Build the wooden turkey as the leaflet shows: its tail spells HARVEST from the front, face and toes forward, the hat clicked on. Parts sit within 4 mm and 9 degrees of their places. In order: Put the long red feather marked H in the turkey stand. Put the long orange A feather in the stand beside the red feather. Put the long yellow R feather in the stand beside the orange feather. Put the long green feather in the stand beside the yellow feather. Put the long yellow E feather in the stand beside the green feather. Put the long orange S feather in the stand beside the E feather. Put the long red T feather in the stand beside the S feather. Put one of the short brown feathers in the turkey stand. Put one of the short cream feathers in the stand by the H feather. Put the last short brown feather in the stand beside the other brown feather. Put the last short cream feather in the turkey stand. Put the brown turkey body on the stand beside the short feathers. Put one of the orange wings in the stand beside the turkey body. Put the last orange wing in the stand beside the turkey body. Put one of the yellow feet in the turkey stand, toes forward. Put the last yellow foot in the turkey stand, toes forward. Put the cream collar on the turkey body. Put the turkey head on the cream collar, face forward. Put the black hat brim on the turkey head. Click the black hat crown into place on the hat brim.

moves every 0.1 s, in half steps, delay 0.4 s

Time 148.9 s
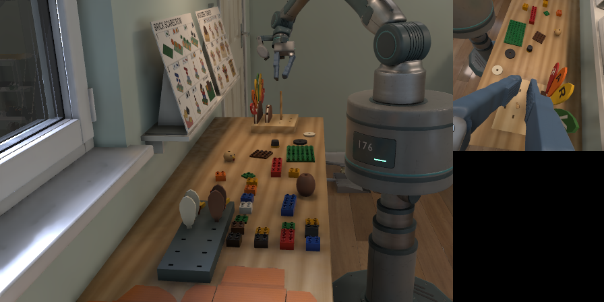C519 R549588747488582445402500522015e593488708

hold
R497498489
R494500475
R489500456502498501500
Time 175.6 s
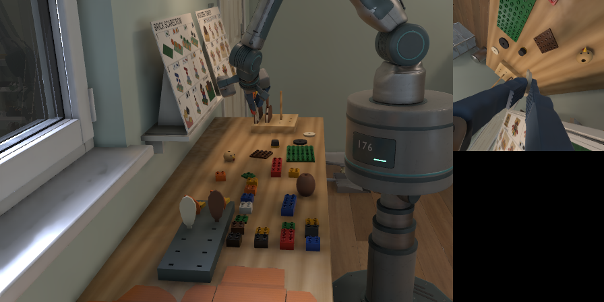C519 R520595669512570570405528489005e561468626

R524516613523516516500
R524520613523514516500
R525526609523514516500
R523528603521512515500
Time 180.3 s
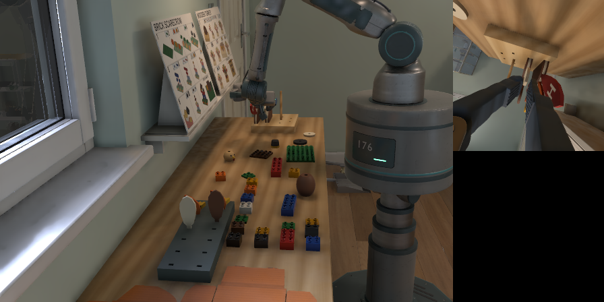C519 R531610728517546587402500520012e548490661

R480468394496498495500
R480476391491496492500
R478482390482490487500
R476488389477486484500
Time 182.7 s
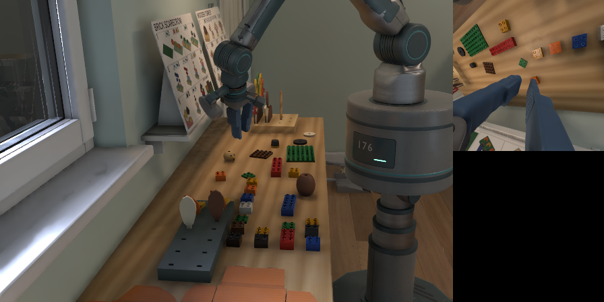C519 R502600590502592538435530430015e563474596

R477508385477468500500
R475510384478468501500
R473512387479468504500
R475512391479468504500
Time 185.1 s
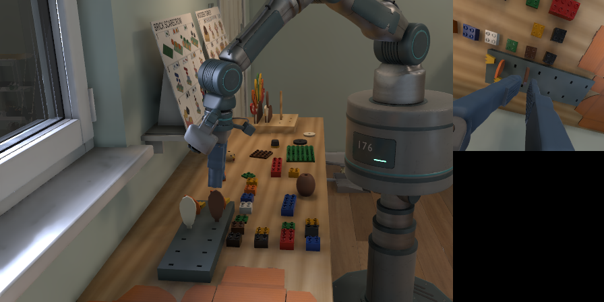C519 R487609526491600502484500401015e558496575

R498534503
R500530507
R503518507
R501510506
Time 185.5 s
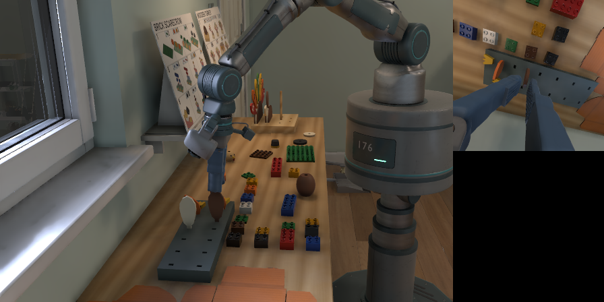C519 R487614526491600502484500401015e557499574

hold
R502500501
hold
hold
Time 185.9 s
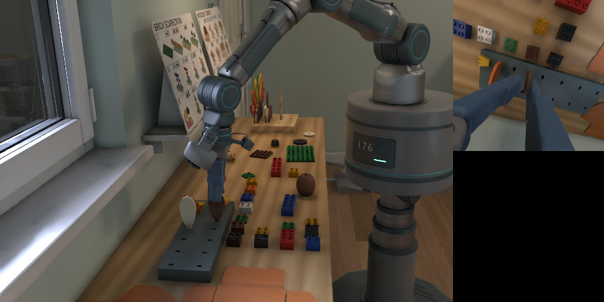C519 R486619527491600502484500401015e556501574

R502496501500500500485
hold
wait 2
R503498502
hold
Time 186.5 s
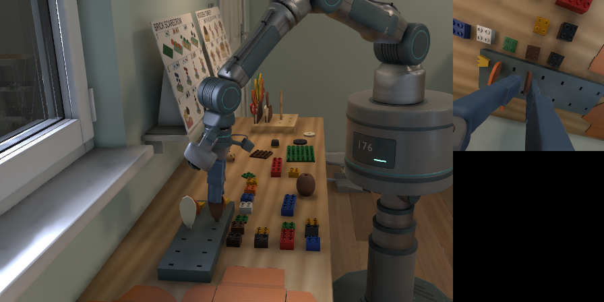C519 R486619527491600502484500401015e556502574

hold
hold
R502488501
R502478501
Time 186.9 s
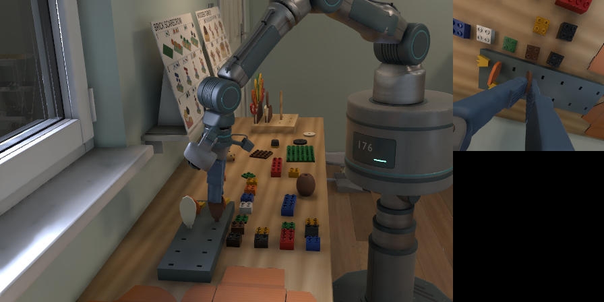C519 R486619527491600501484500401005e556501574

R502464501
R502454504
R504440509
R506434518
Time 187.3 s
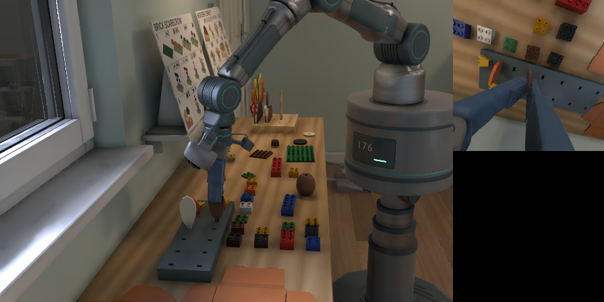C519 R486618527491600501484500401005e556500574

R511432540500504500500
R516438566498508499500
R521448588497514498500
R523458601497520498500
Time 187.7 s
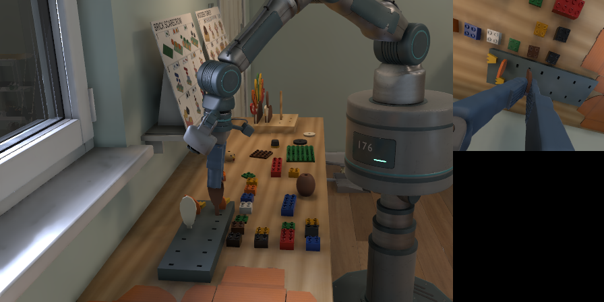C519 R487607528491600502484500401005e559493577

R526470607496522500500
R526476610496524500500
R528482611494524499500
R526484610495524497500
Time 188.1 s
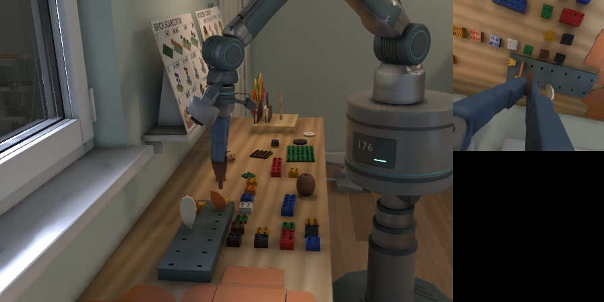C519 R490596545491600500475498403005e563478588

R525488612497524498500
R526486610497524498500
R528486611494522499500
R528484611494522499500
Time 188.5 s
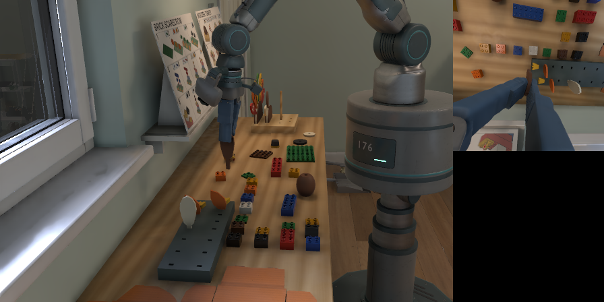C519 R496592568491600496459493409005e568467602

R528486611495524497500
R527484608497524498500
R527484608497524498500
R526484610495524497500
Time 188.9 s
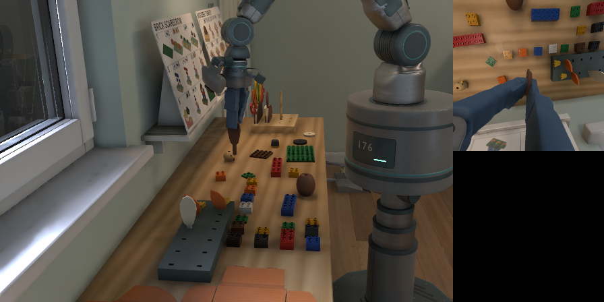C519 R501590591491599493444489418005e573460615

R526484610495522497500
R526484610495522497500
R529484609496524495500
R528484611496524495500
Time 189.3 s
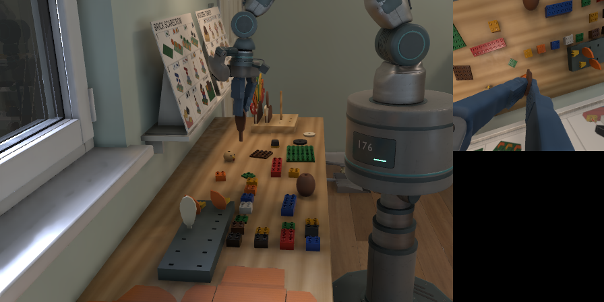C519 R506587614492599490430487430005e578455626

R526484610498522496500
R526484610495522497500
R526484610495524497500
R528484611496524495500
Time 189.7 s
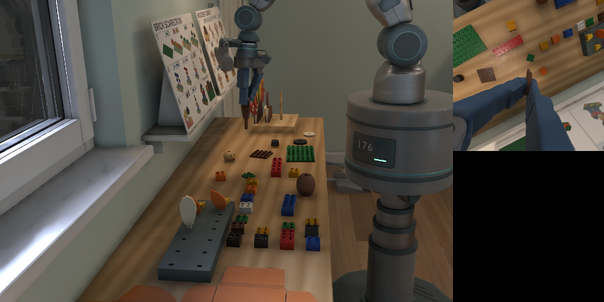C519 R511584637492599487419486443005e583453637

R528484611496522495500
R526484610496522495500
R526484610496524495500
R526482610496524495500
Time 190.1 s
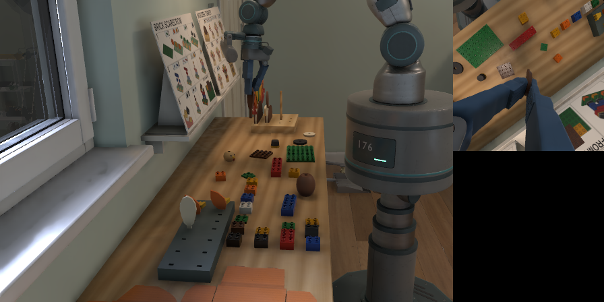C519 R517582660492598483410486458005e586452647

R526484610496522495500
R528484611495522492500
R528486611495522492500
R525486612494524494500
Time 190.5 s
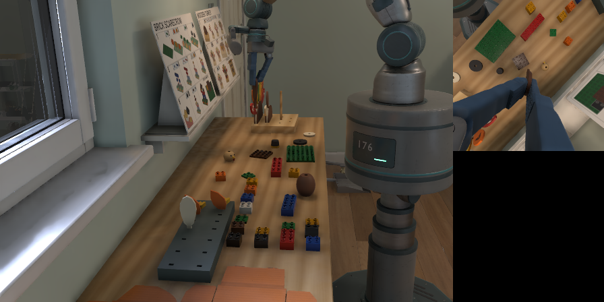C519 R522579683492598481404487475005e588453657

R526486610496524495500
R526488610496522495500
R526490610497522493500
R526494610495522492500
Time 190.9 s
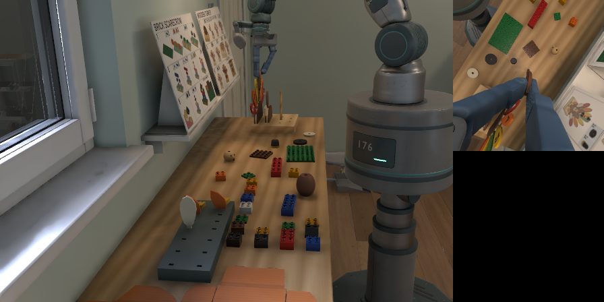C519 R527576707493597477401491491005e589458669

R526496610494522494500
R528500611496520495500
R529504609498516496500
R527508608498512496500
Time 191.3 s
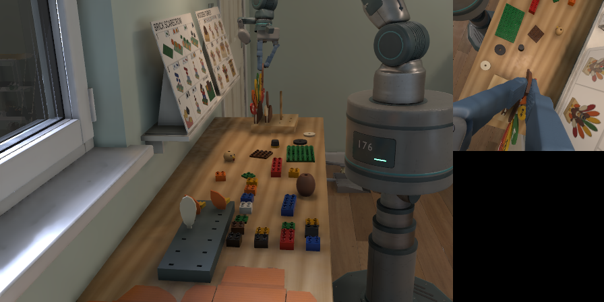C519 R533574730493597475400495508005e589465682

R525516605
R523526601
R520536585
R516544569
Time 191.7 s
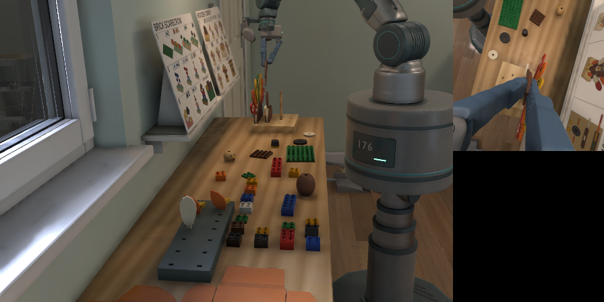C519 R538575753493596472402499520005e589477697

R511554547
R507562528
R500558507
R499548494
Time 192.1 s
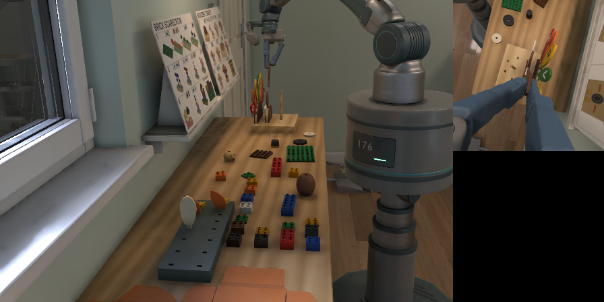C519 R542582772494596471402500521005e589493709

R497532489
R499522490
hold
hold
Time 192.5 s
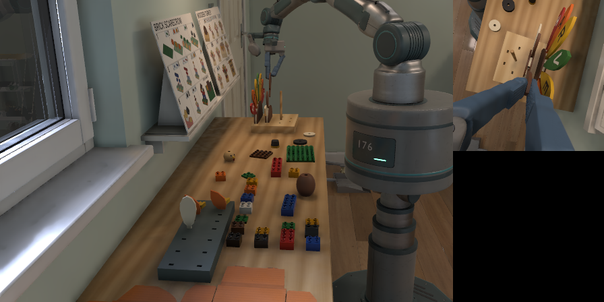C519 R543594776494596472402500521005e588501713

hold
R500498496
hold
R500500496
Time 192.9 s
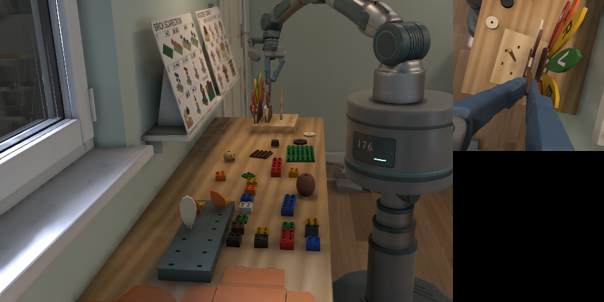C519 R543598775493596472402499521005e588501713

R501504494
R500508493
R498510492
R499512490
R499514490
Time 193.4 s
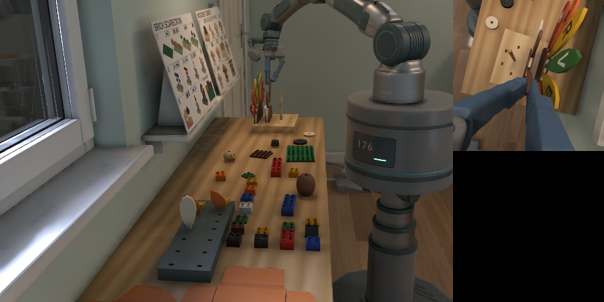C519 R543598775493596472402500521005e587501713

R499516490
R499520490
R499518490
R501512491
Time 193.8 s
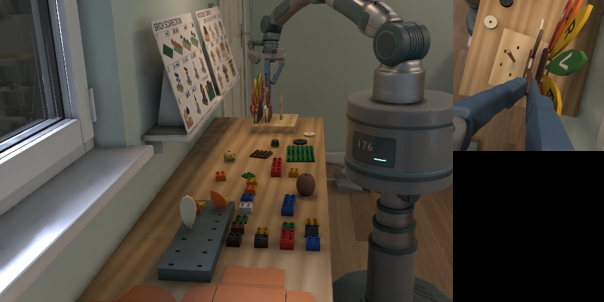C519 R543601773494596472402500521005e587501713

R501506494
hold
hold
R499498497500502500510
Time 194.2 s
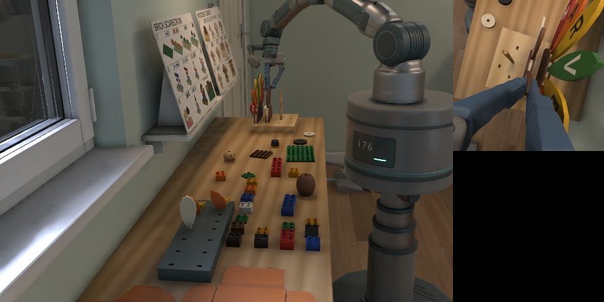C519 R542605772494596472402500521005e586502713

R499498497500502500506
hold
hold
hold
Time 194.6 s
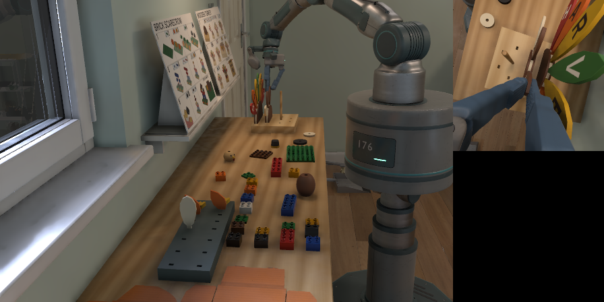C519 R542606771493596472402499522005e586502713

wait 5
R500498496
R501498494
hold
hold
hold
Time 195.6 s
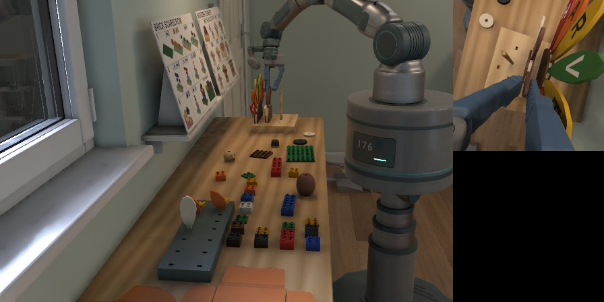C519 R542606771493596472402499522012e586502713

R499490502
R498480503
R499468506
R501462506
R502460501
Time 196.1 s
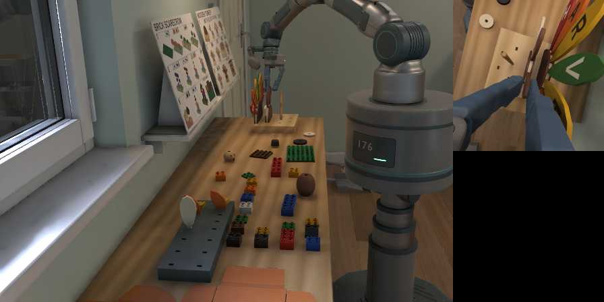C519 R542606771493596472402499522012e586502713

R500460488
R496462465
R491464438
R484464415
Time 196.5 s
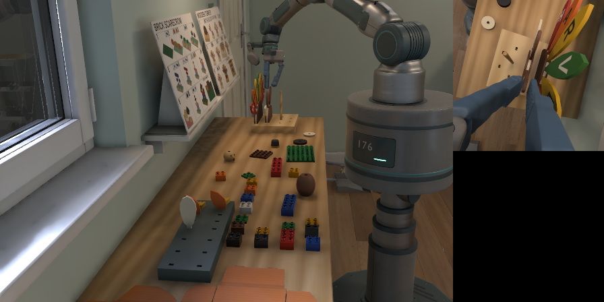C519 R542600772493596472402499522012e587500712

R482462400
R482464392
R481466390
R481468390
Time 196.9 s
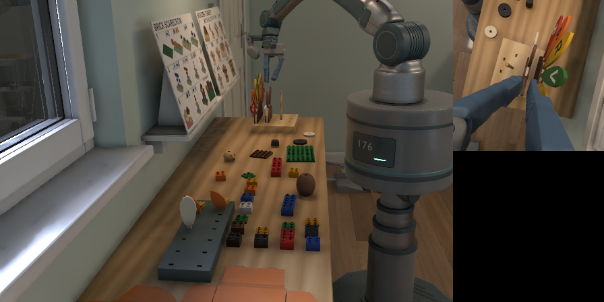C519 R541592764493596472402499522012e587488705

R481468390
R481470390
R481472390
R481472390
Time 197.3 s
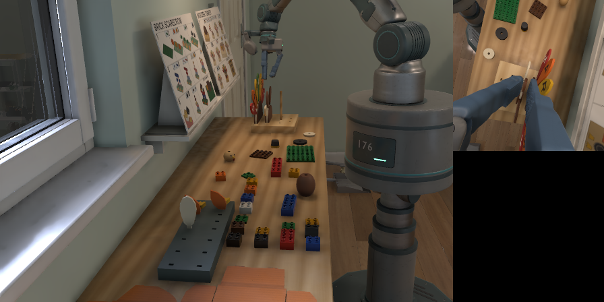C519 R536586742493596473402499522012e587472691

R479472389
R479472389
R481472390500498500503
R483474391
